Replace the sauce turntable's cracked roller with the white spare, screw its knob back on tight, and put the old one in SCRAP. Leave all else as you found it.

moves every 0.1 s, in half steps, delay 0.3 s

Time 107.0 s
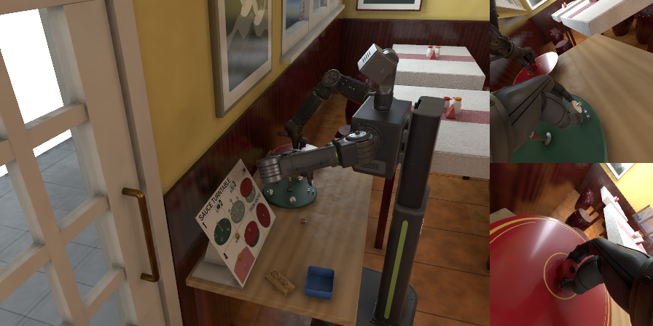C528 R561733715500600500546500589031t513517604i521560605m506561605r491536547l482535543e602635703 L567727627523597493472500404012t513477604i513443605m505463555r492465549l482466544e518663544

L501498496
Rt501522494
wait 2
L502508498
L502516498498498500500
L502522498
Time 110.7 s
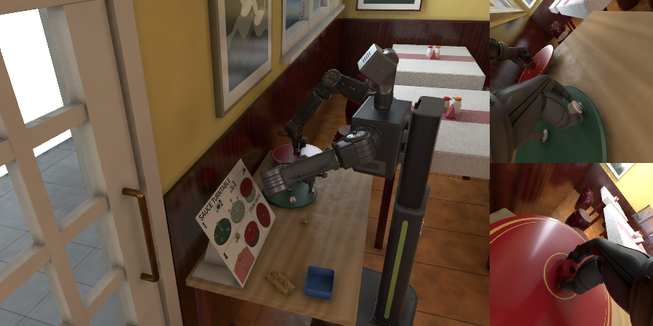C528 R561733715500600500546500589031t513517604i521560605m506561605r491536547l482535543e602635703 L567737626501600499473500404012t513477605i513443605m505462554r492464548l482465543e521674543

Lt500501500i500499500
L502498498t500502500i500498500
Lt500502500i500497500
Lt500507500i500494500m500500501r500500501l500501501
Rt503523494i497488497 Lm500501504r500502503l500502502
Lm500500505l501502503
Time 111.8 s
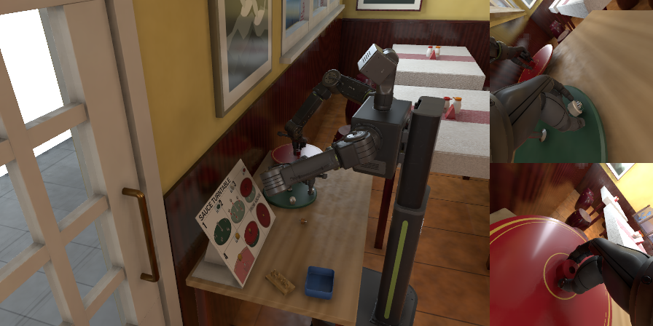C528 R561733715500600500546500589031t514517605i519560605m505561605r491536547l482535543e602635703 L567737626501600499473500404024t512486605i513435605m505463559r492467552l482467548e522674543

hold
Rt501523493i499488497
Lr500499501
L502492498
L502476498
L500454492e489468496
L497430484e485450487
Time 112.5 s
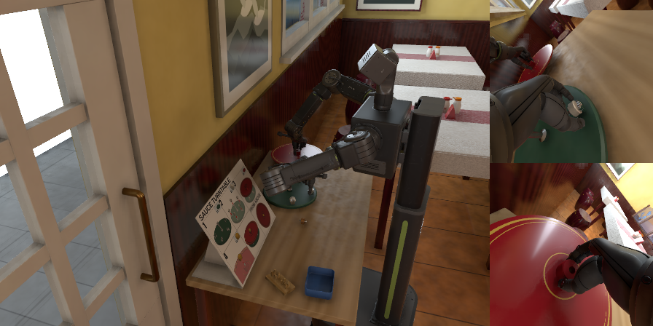C528 R561733715500600500546500589031t514517605i520560605m505561605r491536547l482535543e602635703 L567737626501600499473500404024t512486605i513435605m505463562r492467555l482467550e522674543

L489434455e487442454
L475458415
Rt500522493 L466488378
L460508359500502500500
L459518353
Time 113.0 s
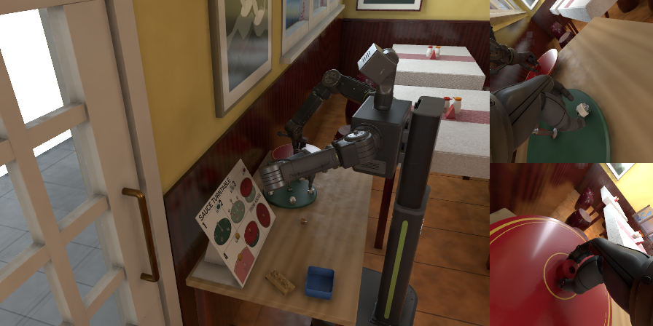C528 R561733715500600500546500589031t513517604i520560605m505561605r491536547l482535543e602635703 L566728624500600500473500404024t512486605i513435605m505463562r492466556l482467550e520667540

L459522353
L461520363
L466518380
L475514405
L483510434
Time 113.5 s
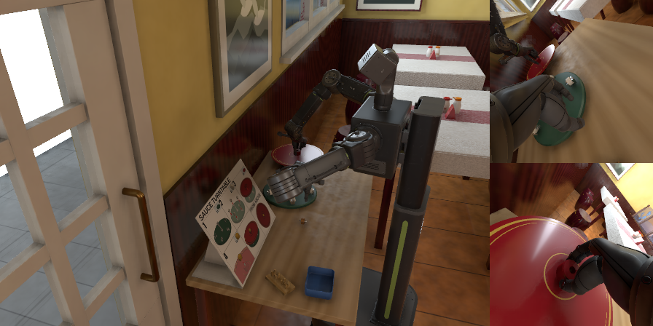C528 R561733715500600500546500589031t512517604i520560605m505561605r491536547l482535543e602635703 L558728596500600500472500404024t512486605i513435605m505463562r492466556l482467550e528658508

L490506461
hold
hold
Rt502523494i498489497
hold
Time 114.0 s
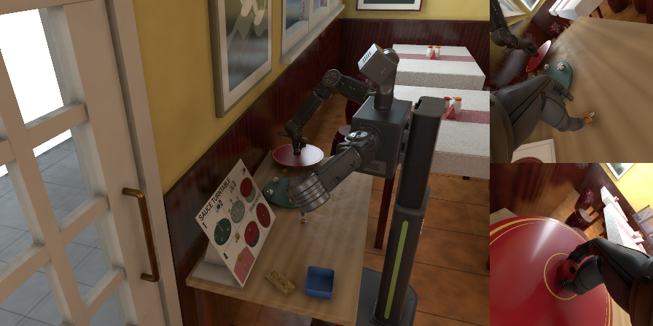C528 R561733715500600500546500589031t512517604i520560605m505561605r491536547l482535543e602635703 L553731577500600500472500404024t512486605i513435605m505463562r492466556l482467550e543653490

hold
R500492490
R498486480
R491476457
R487468435
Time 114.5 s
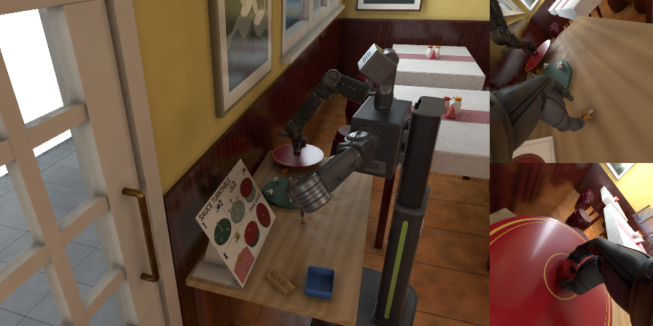C528 R561733715500600500546500589031t512517604i520560605m505561605r491536547l482535543e602635703 L552731576500600500472500404024t512486605i513435605m505463562r492466556l482467550e544653489

R482458412
R479454396e457466458
R477454386e446458442
R475456383e436450423
R477460382e439456420
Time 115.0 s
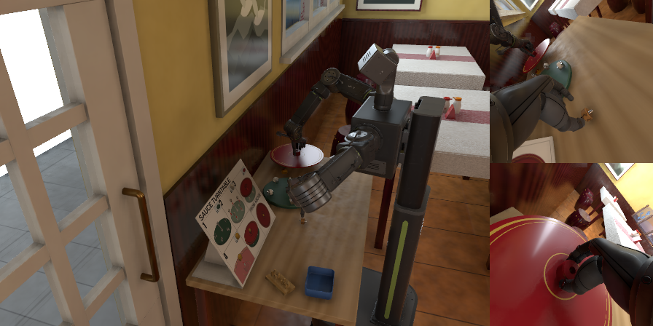C528 R559728705500600500546500589031t512517604i520560605m505561605r491536547l482535543e599632700 L552731576500600500472500404024t512486605i513435605m505463562r492466556l482467550e544653489

R476464380
R476470380
R476474378e450488422 L502498500
R476478378e449486410
R475480376e453492409
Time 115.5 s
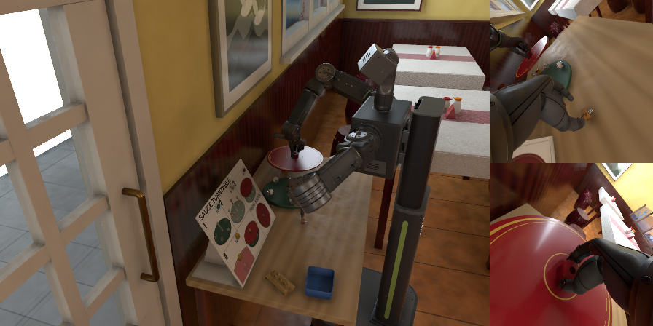C528 R554720681500600500545500589031t512517604i520560605m505561605r491536547l482535543e588623686 L552731576500600500472500404024t512486605i513435605m505463562r492466556l482467550e544653489

R475486376e458500411
R476492378t503523494e459510408
R478496388e465508407
R480498400e473508414
R485498425e482504432
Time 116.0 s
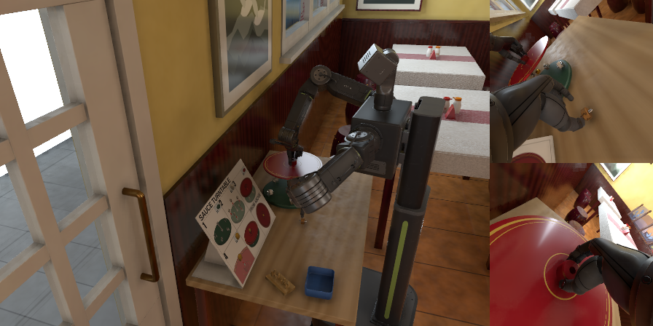C528 R548716654500600501546499589031t512517604i520560605m505561605r491536547l482535543e578621668 L552731576500600500472500404024t512486605i513435605m505463562r492466556l482467550e544653489

R492498451e489506453
R497498474e493506475
Re498502488
hold
hold
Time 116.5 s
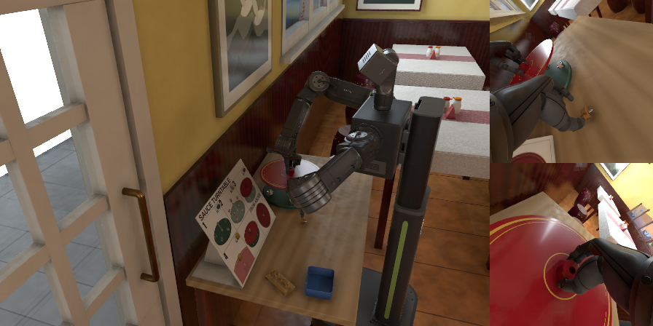C528 R544716635500600500546500589031t513517605i520560605m505561605r491536547l482535543e572622652 L552731576500600500472500404024t512486605i513435605m505463562r492466556l482467550e544653489

hold
R504504501
R504512501
R504516501e493522504
R502516502
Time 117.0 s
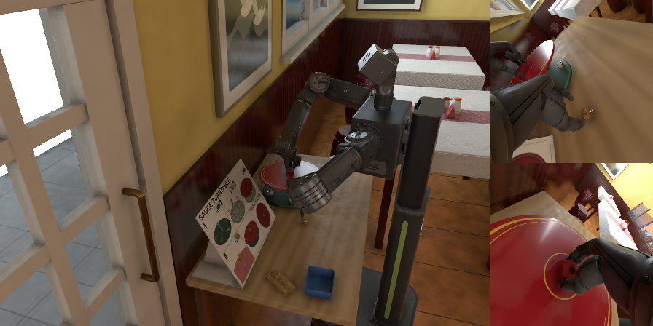C528 R543716633500600500546500589031t513517605i520560605m505561605r491536547l482535543e572622650 L552731576500600500472500404024t512486605i513435605m505463562r492466556l482467550e544653489

R502518502
R504522501
R504528499e493530504
R502532500e493534504
R502534502e491542506
